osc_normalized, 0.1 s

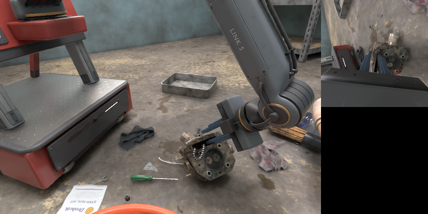R 706 23 128, -57 42 -71, 52 -49 -70, 24. Camera 781 -487 509, -36 80 -47, 92 38 -7

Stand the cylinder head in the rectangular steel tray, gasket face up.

[-0.022, 0.017, -0.026, 0.000, 0.000, 0.000, 0.62]
